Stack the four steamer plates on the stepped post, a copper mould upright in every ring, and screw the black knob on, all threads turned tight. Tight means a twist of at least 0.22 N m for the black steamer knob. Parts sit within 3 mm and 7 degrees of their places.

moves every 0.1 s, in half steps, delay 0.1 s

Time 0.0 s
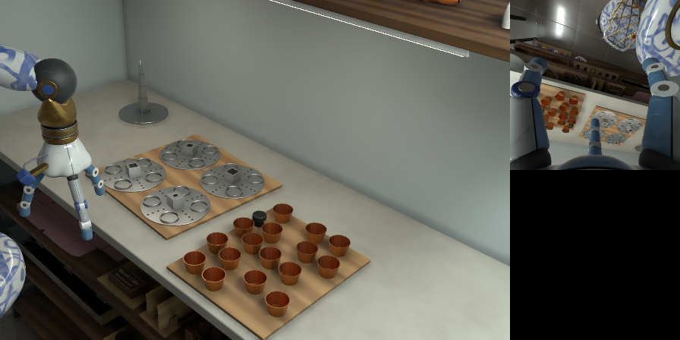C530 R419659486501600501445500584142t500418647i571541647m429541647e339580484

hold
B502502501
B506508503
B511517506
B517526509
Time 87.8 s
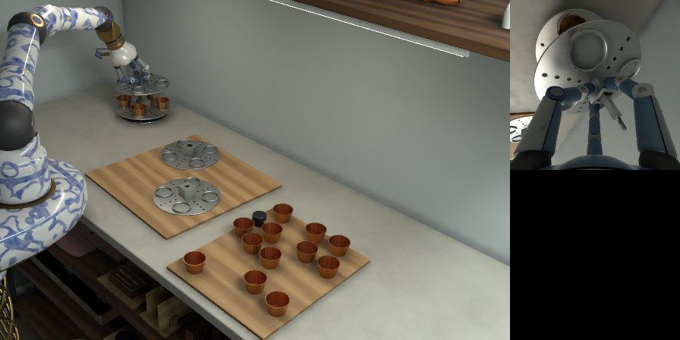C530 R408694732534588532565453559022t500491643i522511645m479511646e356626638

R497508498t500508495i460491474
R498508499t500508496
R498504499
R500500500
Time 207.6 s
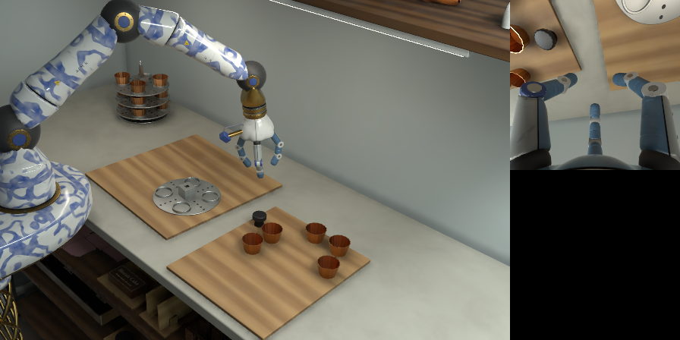C530 R511698598514599503504497600061t500462646i533519646m467519646e428601586

R572510414498502499500
R574512413498502496500
R572512414498502496500
R571510413
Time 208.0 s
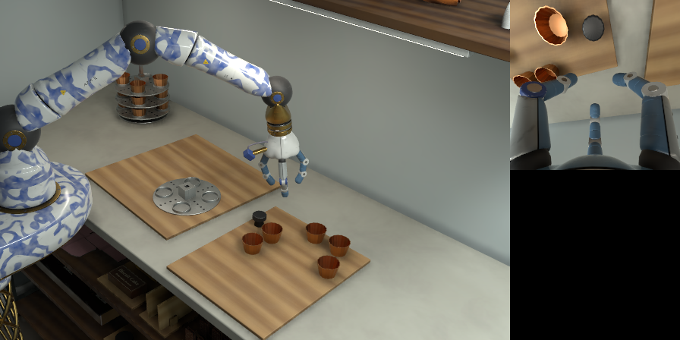C530 R526700580515599501505498600061t500462646i533519646m467519646e439610577

R571512416498502496500
R568520421498504496500
R559530432
R538538458
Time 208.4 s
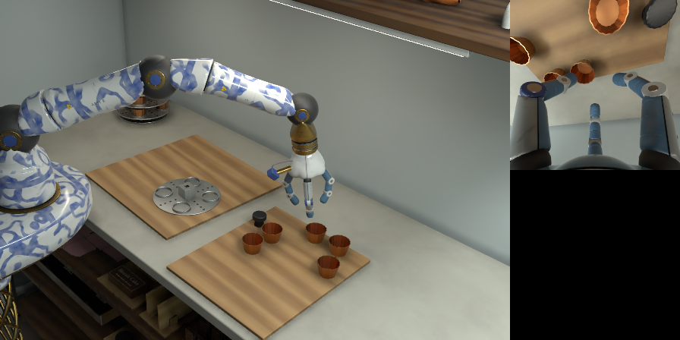C530 R540703562516599500507499600061t500462646i533519646m467519646e449626566

R515538483
R504524498
hold
hold
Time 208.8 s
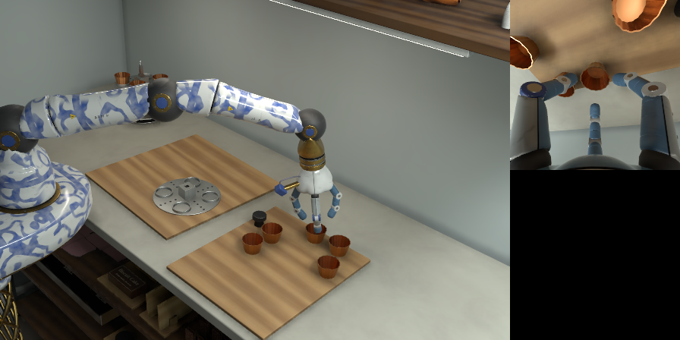C530 R544710559516599500507499600061t500462646i533519646m467519646e453637561

hold
hold
hold
R498516499
R497534498
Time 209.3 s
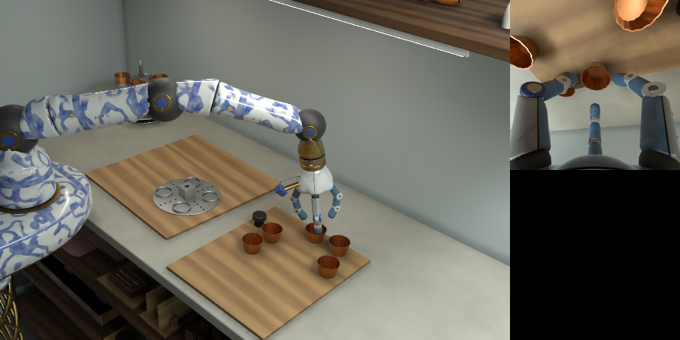C530 R544710559516599500507499600061t500462646i533519646m467519646e453637561

R497540498
R498532499
R500518500
hold
